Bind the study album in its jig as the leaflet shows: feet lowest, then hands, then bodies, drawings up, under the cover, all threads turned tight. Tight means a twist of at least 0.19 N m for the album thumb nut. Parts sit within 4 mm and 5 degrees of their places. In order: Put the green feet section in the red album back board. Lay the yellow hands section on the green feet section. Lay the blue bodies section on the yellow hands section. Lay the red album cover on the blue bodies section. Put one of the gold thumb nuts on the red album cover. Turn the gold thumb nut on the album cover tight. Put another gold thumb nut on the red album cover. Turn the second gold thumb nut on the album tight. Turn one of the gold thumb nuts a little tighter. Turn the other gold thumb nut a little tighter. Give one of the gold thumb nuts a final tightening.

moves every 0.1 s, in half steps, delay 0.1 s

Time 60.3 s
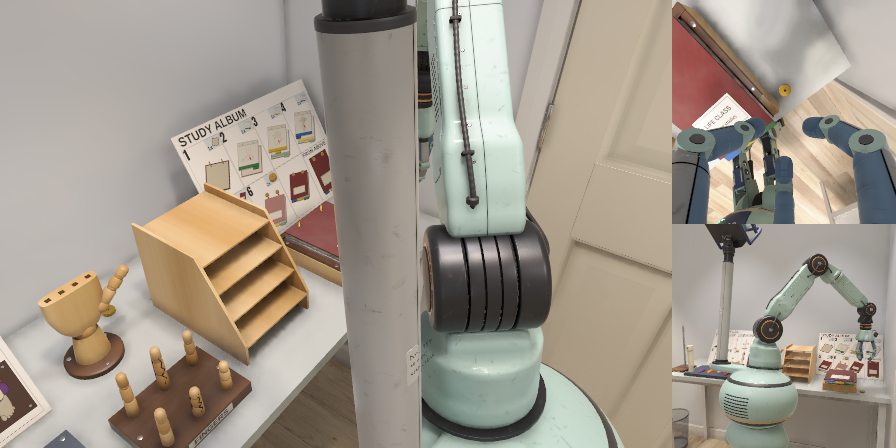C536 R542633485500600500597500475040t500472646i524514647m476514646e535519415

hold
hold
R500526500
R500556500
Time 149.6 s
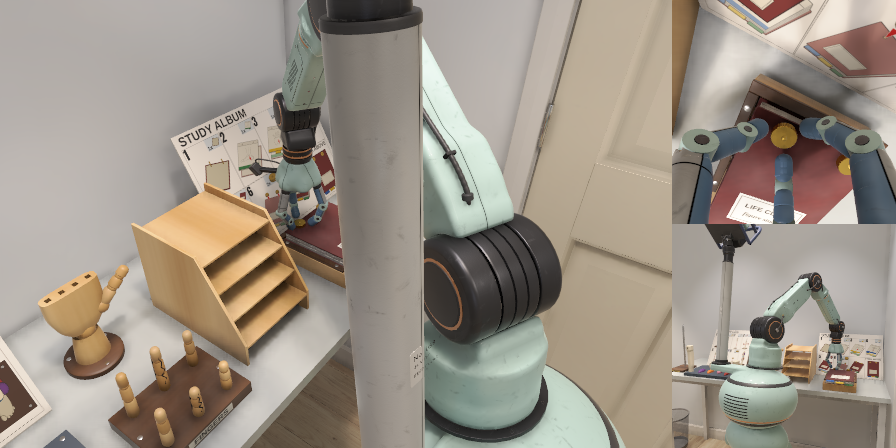C536 R483661478500600500553500585035t500475647i522513647m478513647e506536421

R500500500500384500500
R500500500500384500500
R500500500500384500500
R500500500500384500500
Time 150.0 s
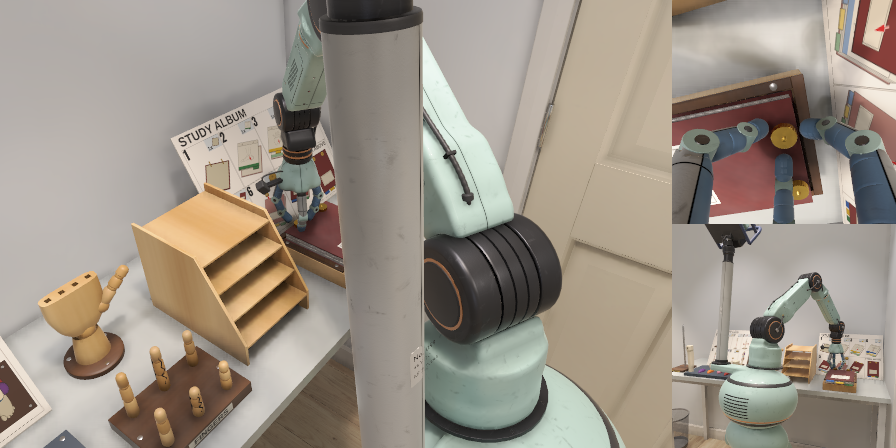C536 R483661478500600500469500595035t500475647i522513647m478513647e506536421

R500500500500382500500
R500500500500384500500
R500500500500384500500
R500500500500384500500
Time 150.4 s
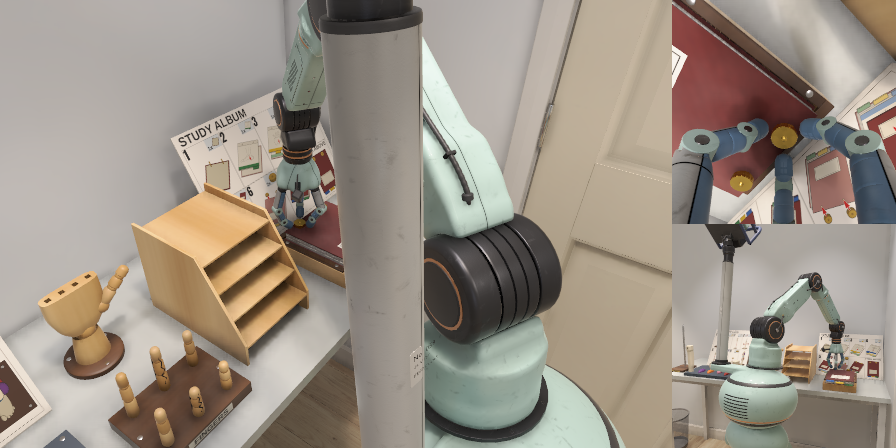C536 R483661478500600500407500536035t500475647i522513647m478513647e506536421

R500500500500384500500
R500500500500384500500
R500500500501382502500
R500502500501386502500
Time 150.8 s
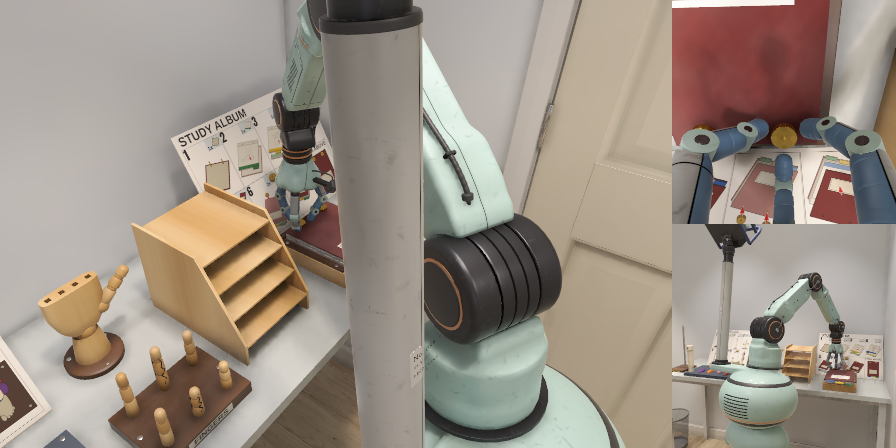C536 R483661478500600500413500450035t500475647i522513647m478513647e506536421

R500504500502384499500
R500504500502384499500
R500502500500394500500
R500500500500432500500
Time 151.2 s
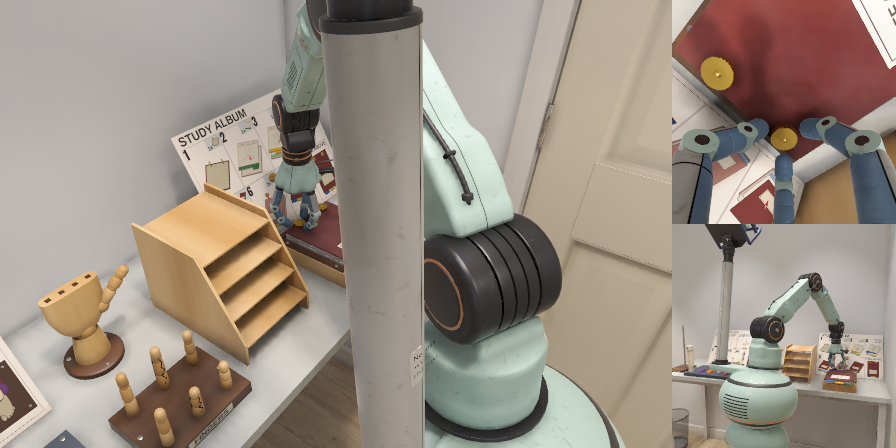C536 R483661478501600500483501402035t500475647i522513647m478513647e506536421

R500500500
R500500500500496500500
hold
hold
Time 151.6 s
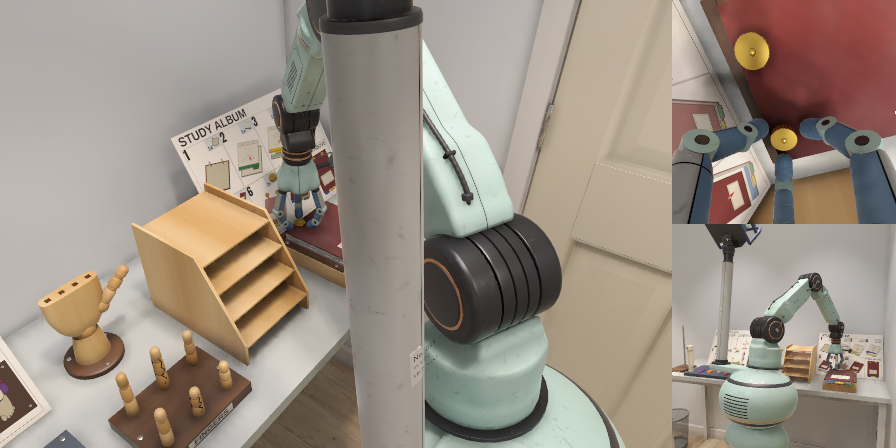C536 R483661478500600500513500401035t500475647i522513647m478513647e506536422

hold
hold
R500502500
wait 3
Rt500505500i495497500m505498500
hold
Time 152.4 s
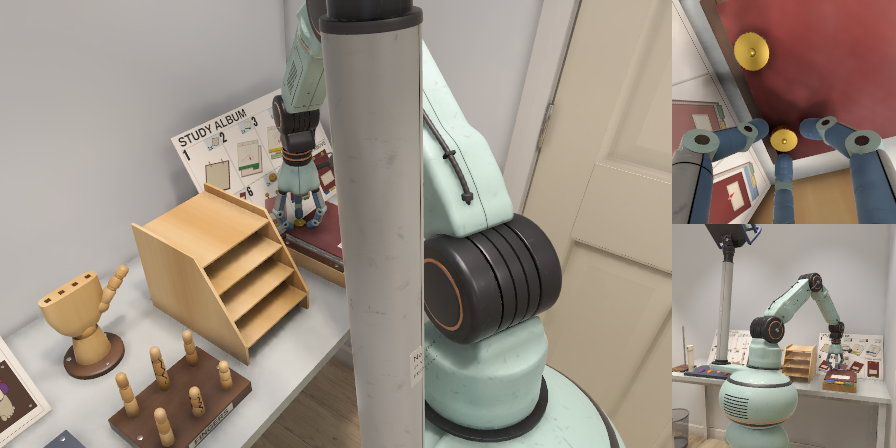C536 R483662478500600500513500401035t500475647i522513647m478513647e506536422

Rt500505500i495497500m505497500
Rt500505500i495497500m505497500
Rt500505500i495497500m505497500
Rt500501499i498499499m502499499
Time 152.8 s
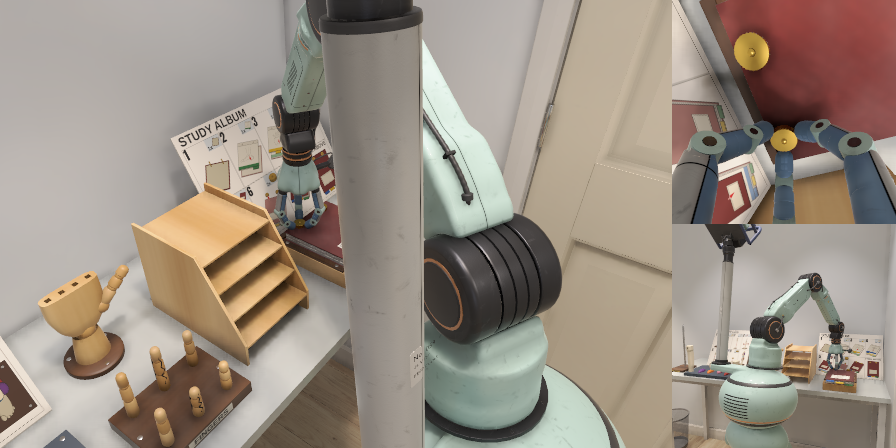C536 R483662478500600500513500401023t500481647i517510648m483510647e506536422

Rt500504498i494496497m506497497
Rt500507496i490494494m510494494
Rt500509496i488493493m512493494
hold
R500500500500524500500
R500502500500568500500
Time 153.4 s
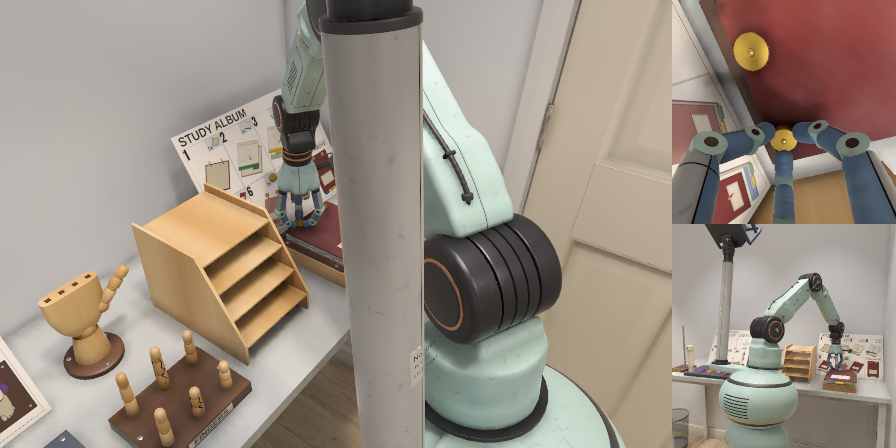C536 R483662478500600500511500401020t500482646i515509647m484509646e506536422

R500502500500600500500
R500502500500608500500
R500502500500608500500
R500502500500610500500
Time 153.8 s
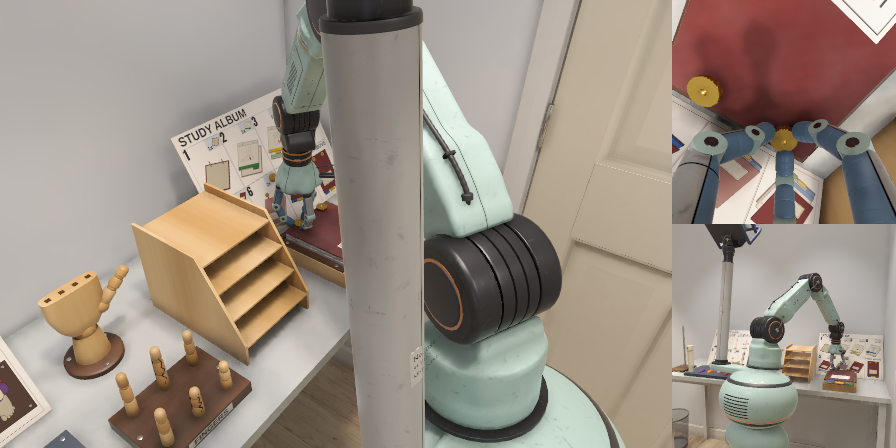C536 R483662478500600500442501419020t500482646i516508646m484510646e506536422

R500500500500608500500
R500500500500610500500
R500502500500610500500
R499502498498610501500i488495495m510492495
